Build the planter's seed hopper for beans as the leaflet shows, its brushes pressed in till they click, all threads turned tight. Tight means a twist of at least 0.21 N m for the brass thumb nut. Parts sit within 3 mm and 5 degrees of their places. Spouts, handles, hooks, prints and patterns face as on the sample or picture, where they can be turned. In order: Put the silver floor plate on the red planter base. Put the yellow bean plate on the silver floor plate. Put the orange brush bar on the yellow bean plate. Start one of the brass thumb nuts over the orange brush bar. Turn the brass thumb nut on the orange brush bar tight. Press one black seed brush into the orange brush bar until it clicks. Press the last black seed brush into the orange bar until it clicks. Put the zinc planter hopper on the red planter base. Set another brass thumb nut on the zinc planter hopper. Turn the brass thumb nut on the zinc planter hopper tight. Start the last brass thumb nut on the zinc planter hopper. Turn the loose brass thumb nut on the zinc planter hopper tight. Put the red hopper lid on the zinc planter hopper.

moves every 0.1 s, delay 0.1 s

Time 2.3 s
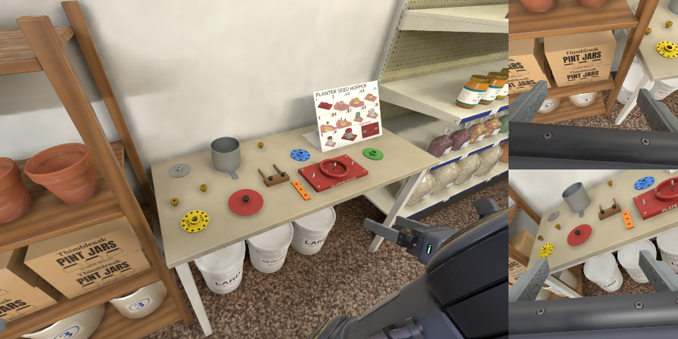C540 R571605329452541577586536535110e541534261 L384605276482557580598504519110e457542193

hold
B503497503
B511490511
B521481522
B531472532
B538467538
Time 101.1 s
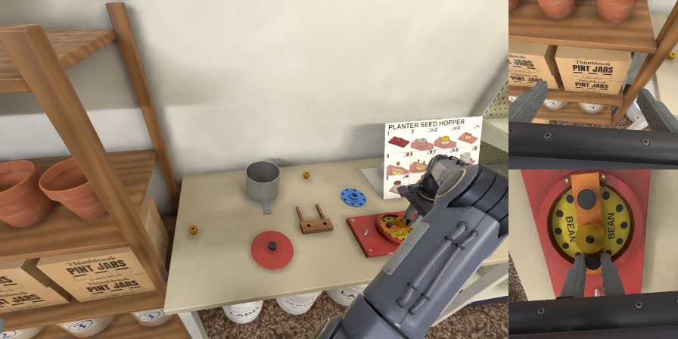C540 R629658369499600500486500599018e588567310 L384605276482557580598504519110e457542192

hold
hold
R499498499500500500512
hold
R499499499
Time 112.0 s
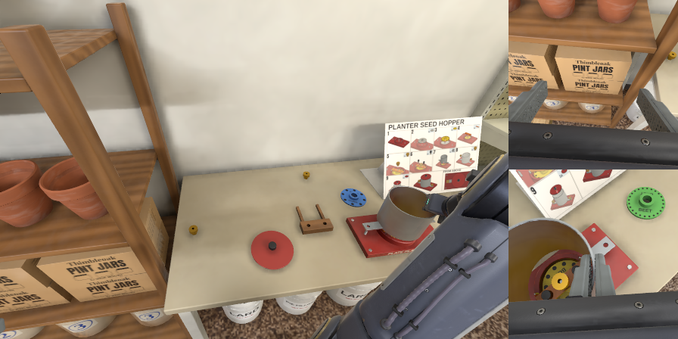C540 R636635363532574560588500453004e570544288 L384605276482557580598504519110e457542192

R500507497502500500500
R500510498
R499511499
R498511499500500501500
R499511499
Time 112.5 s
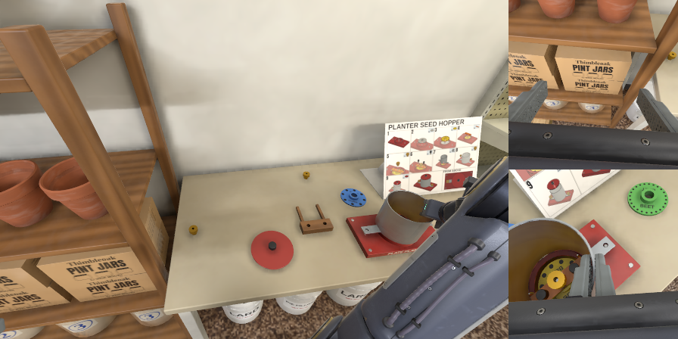C540 R636640362532573560588500453004e572545289 L384605276482557580598504519110e457542192

R499508500
R499506499
hold
hold
hold
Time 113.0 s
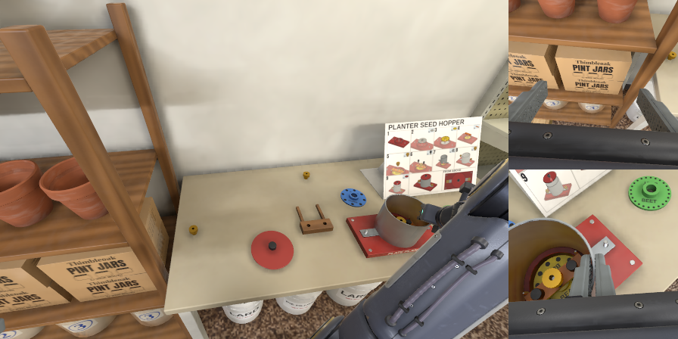C540 R636644362532573560588500453004e575547290 L384605276482557580598504519110e457542193

R499501500500500500517
hold
hold
hold
hold
hold
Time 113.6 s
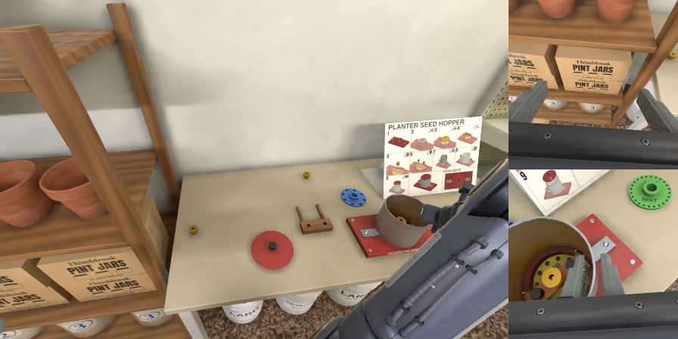C540 R636645362532573560588500453021e575547290 L384605276482557580598504519110e457542193

R500495500
R499489500
R499479500
R499468500
R493463506500498500500
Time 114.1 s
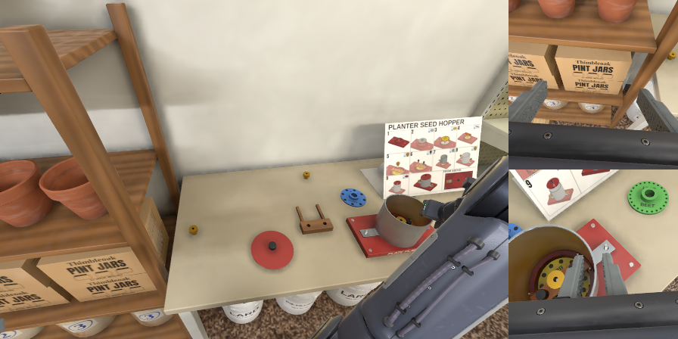C540 R636640363532573560588500453021e573545289 L384605276482557580598504519110e457542192

R483466517501496500500
R473474527501493499528
R466483535501490499500
R462488540502487499500
R460494541502486500500
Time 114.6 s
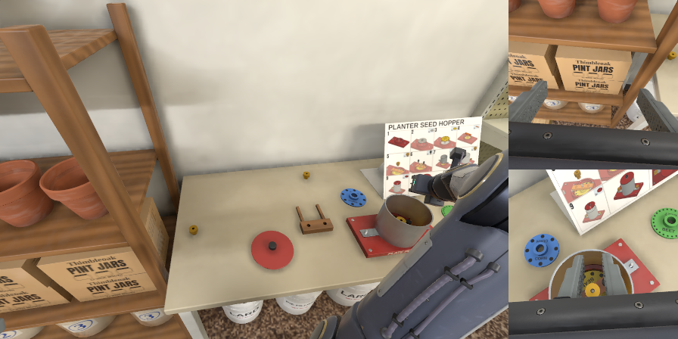C540 R623624376525572565593500465021e566542286 L384605276482557580598504519110e457542193

R461498539502487500500
R459500541503487500500
R461502539503487499500
R461504539502487499500
R460506539502486500500e510513521
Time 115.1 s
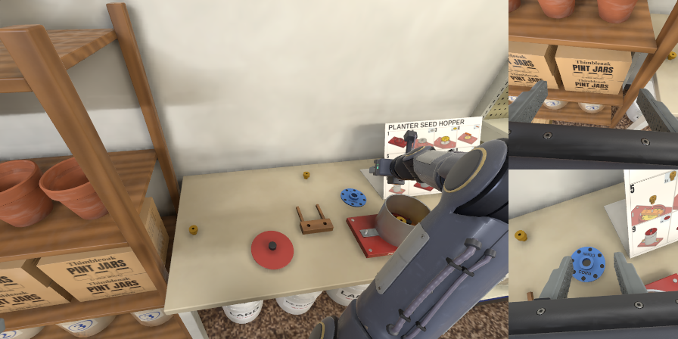C540 R602624398508569572599500489049e568544293 L384605276482557580598504519110e457542193

R460507538502486500500
R462509537503487500500
R462511538503487500500
R461514538502487501500
R462516537502487501500
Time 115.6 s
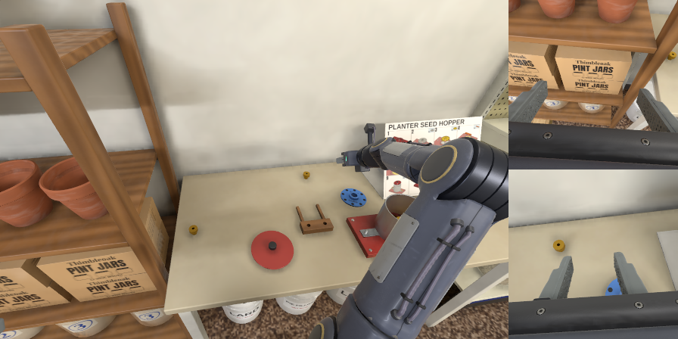C540 R581630419490566574599500514049e572552306 L384605276482557580598504519110e457542192

R462519535503487501500
R465522533503487500500
R466526531502487500500
R470530527502488501500
R478532520502491501500
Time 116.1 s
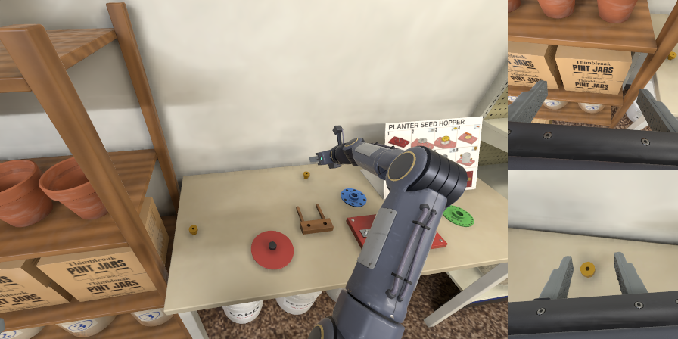C540 R563641436472564572593500536049e574568324 L384605276482557580598504519110e457542192

R487531512501495500500
R495523505
R498516500
R500509499
hold
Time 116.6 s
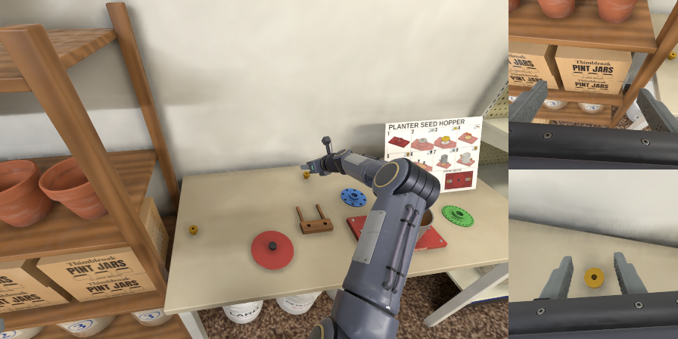C540 R556656442466563570590500544049e575581333 L384605276482557580598504519110e457542192

hold
hold
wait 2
R500499498
hold
R500498498
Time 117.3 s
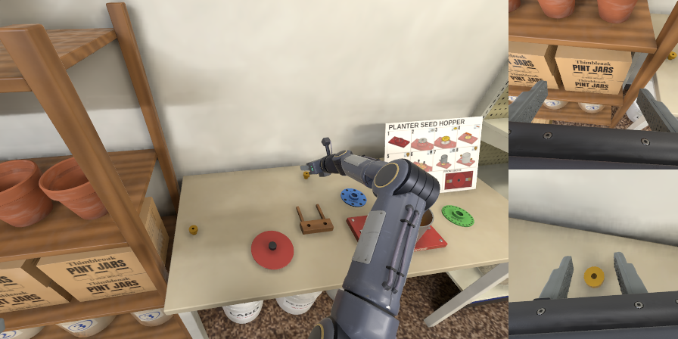C540 R556657442466563570590500544049e576582333 L384605276482557580598504519110e457542192

hold
hold
R500504498
R500509498
R500515497e510513501
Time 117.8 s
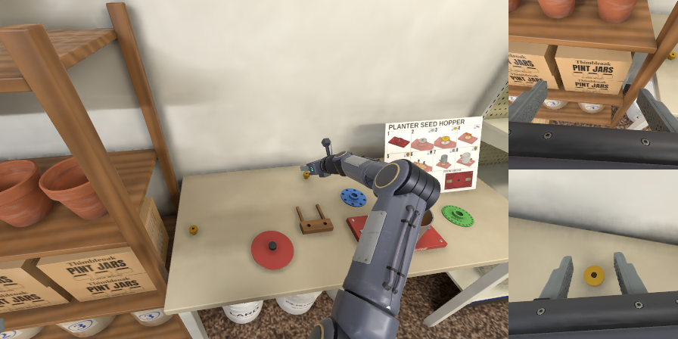C540 R556657442466563570590500544049e576582333 L384605276482557580598504519110e457542192

R499519497e511515501
R500517497e506512502
R499510498e503508502
R499504499e501504501
Re500501501
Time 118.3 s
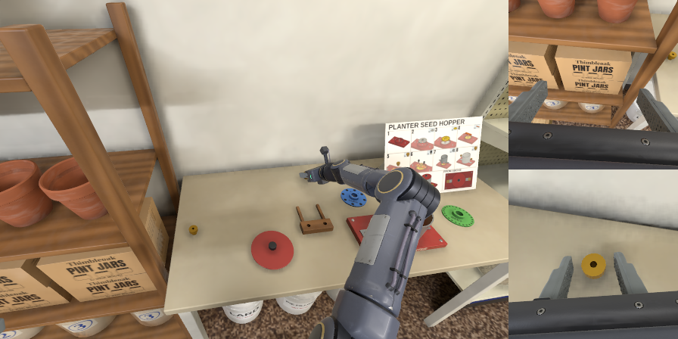C540 R556666442466563570590500544049e580588334 L384605276482557580598504519110e457542192

hold
R500499499500500500460
R500499499500500500460
R500499498500500500460
hold
R500498499501500500466
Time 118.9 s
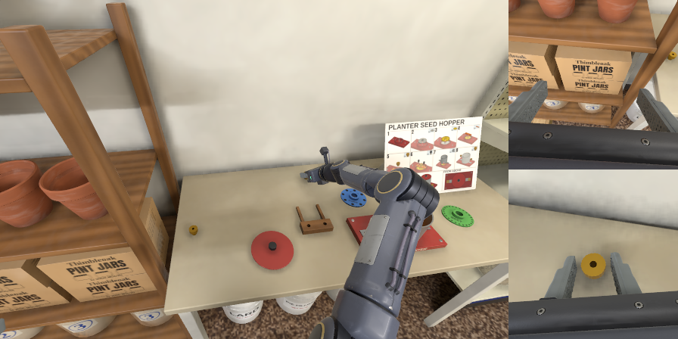C540 R556667442466563570590500544034e580589334 L384605276482557580598504519110e457542192

hold
hold
hold
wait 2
R500492499
R501484498
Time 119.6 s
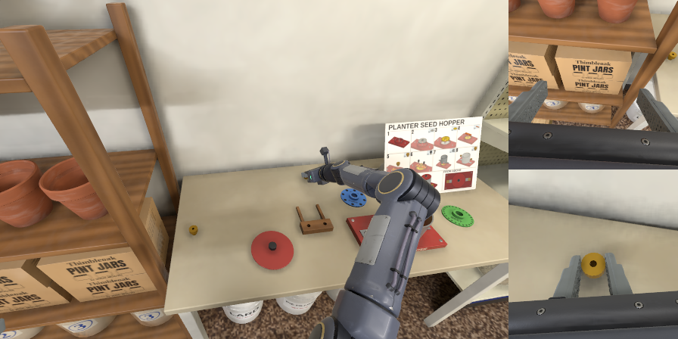C540 R556667442466562570590500544028e580589334 L384605276482557580598504519110e457542192

R507472492
R516464486
R526461479
R532465475
R536468472
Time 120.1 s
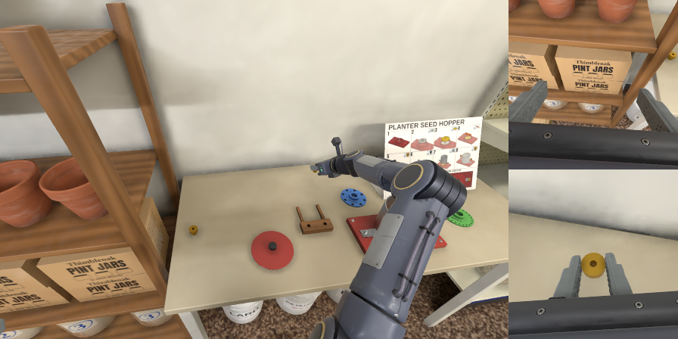C540 R565651435466562571590500544028e581578326 L384605276482557580598504519110e457542192

R538471470
R538474470
R540476469
R539478469
R540480468
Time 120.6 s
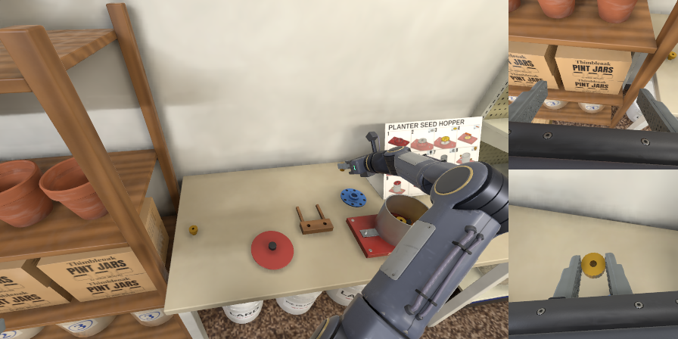C540 R586637419466562571590500544028e587567311 L384605276482557580598504519110e457542192

R540482468
R542483467
R541486468
R542487467
R542490467
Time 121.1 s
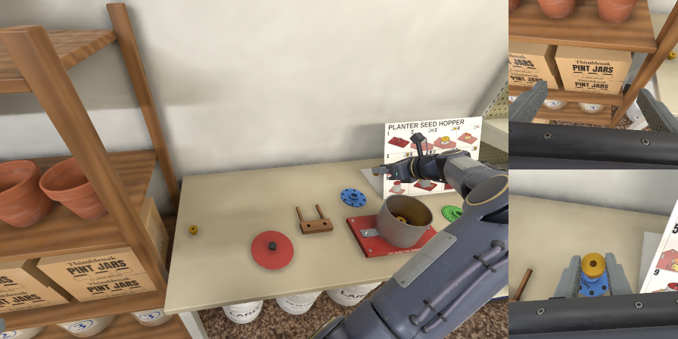C540 R609628402466562570590500544028e590562300 L384605276482557580598504519110e457542192

R542492467
R543496467e515510488
R542500467
R543507466
R540514468
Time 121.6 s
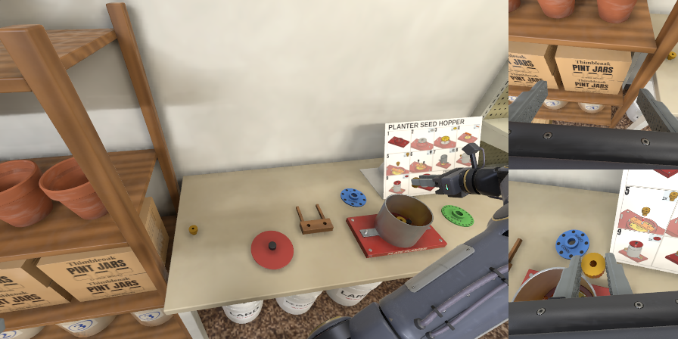C540 R632626384466562570590500544028e596565293 L384605276482557580598504519110e457542193

R535526472
R526536479
R515543488
R505544495
R500536498499500500500
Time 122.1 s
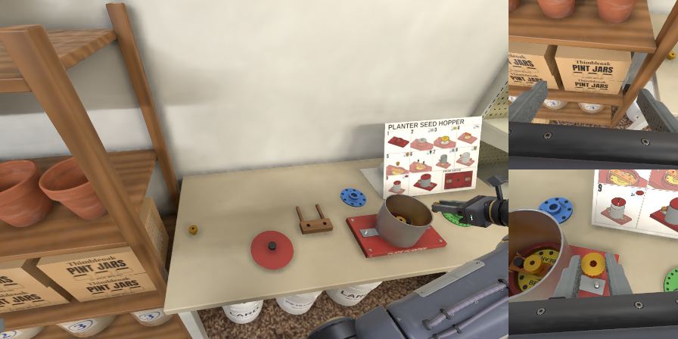C540 R647644373465562571590500544028e606578291 L384605276482557580598504519110e457542193

R499525499
R499514500
R499508500
R499503500
hold
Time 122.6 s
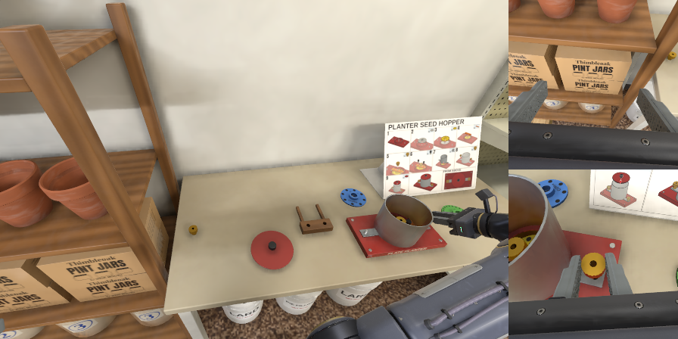C540 R647655373465562570590500544028e609584292 L384605276482557580598504519110e457542193

R499499499
hold
hold
hold
R499499500
R498499501
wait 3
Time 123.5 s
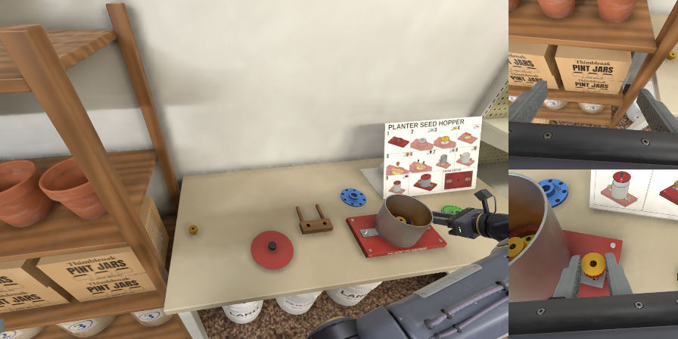C540 R647655373465563570590500544028e609584292 L384605276482557580598504519110e457542193

R500501498
R501503498
R500504498
R499505499
R499506499
R500507499
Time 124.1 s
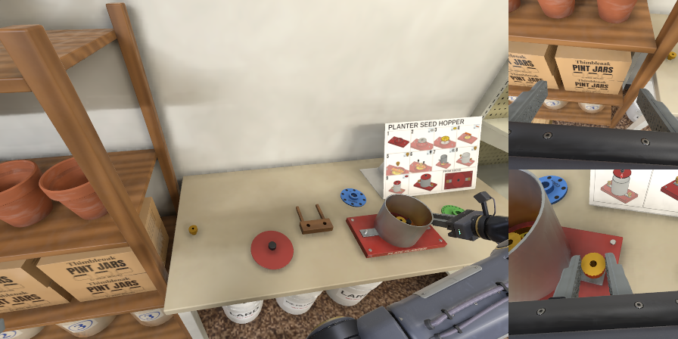C540 R647657373465562570590500544028e610585292 L384605276482557580598504519110e457542193

R500504500
hold
R499499499
hold
hold
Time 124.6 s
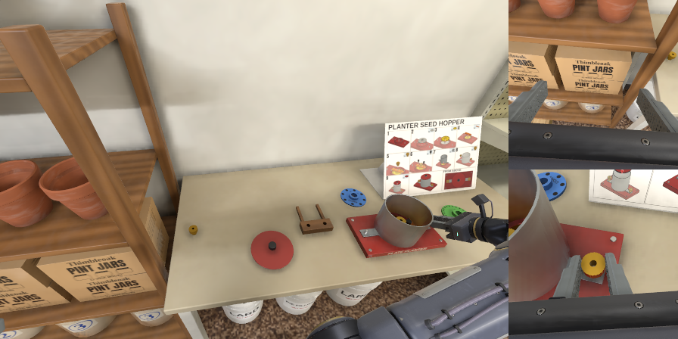C540 R647659373465562570590500544028e610587292 L384605276482557580598504519110e457542192

R499499499500500500512
hold
hold
hold
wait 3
R500499500498500499500
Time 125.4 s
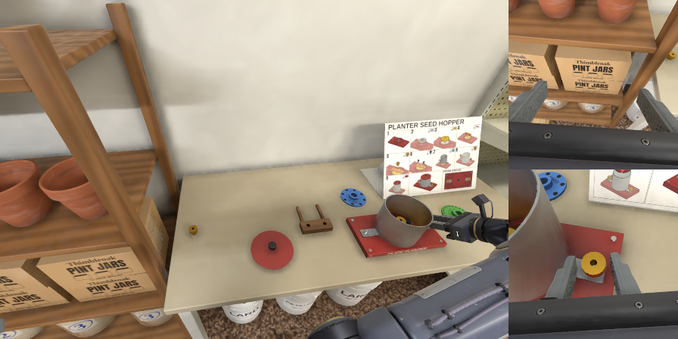C540 R647659373465562570590501544040e610586292 L384605276482557580598504519110e457542193

R500500500496500497500
R499500500491500495500
R498500500487500494500
R499500500485500493500
R500501499484500492500
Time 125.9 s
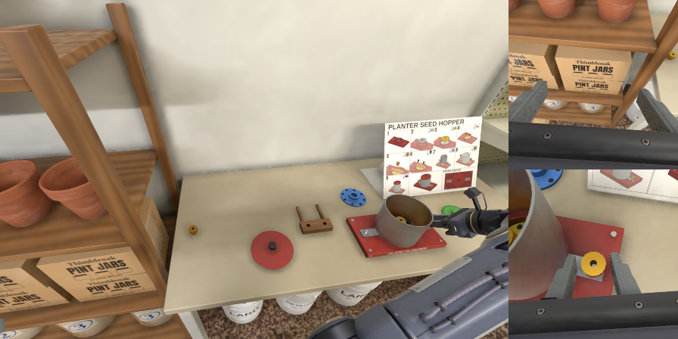C540 R647660373470575560590500544040e607583296 L384605276482557580598504519110e457542193

R500500499483500491500
R499500499483500491500
R499499499482500491500
R500500498483500492500
R500499499483500492500
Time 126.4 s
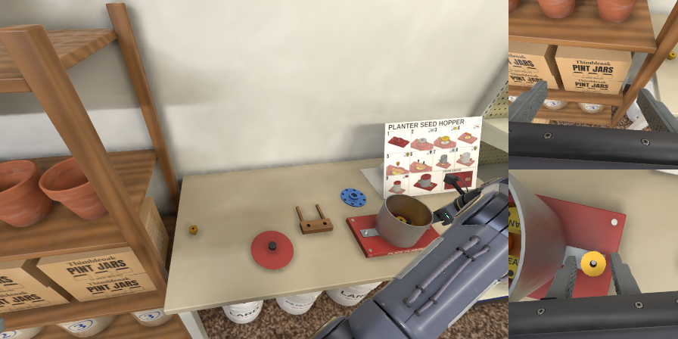C540 R647661372483592535590500544040e600579307 L384605276482557580598504519110e457542192

R500499498483500492500
R499499498484500492500
R499499498486500493500
R499498499490500495500
R500498499493497496500
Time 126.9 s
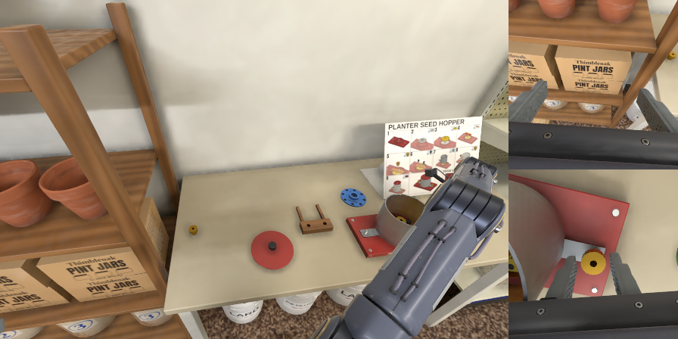C540 R648661372498600504590501544040e594581317 L384605276482557580598504519110e457542192

R500499499497485498500
R499499499499471500500e504502496
R499499499500459500500
R500499499500453500500
R499499499500451500500
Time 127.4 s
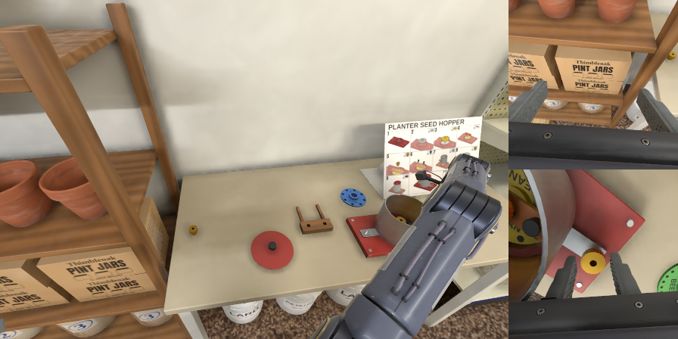C540 R648660372500600499566500575040e594583318 L384605276482557580598504519110e457542192

R499499499500449500500
R500499499500449500500
R500499499500450501500
R499499499500450501500
R499499499500449500500
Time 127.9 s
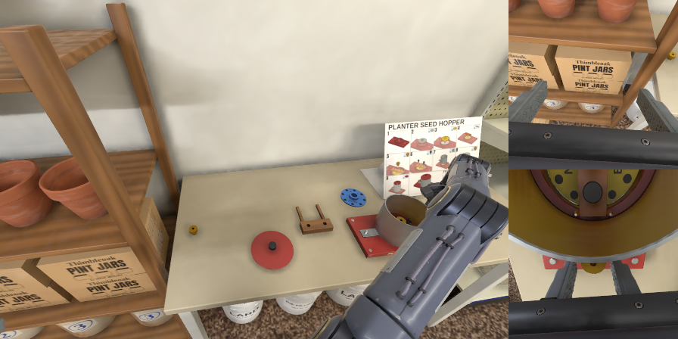C540 R648660372500600499468500595040e596584317 L384605276482557580598504519110e457542192

R499498499501450500500
R499499500500450500500
R499499499500449500500
R499499499500449500500e506503494
R500498499500450500500
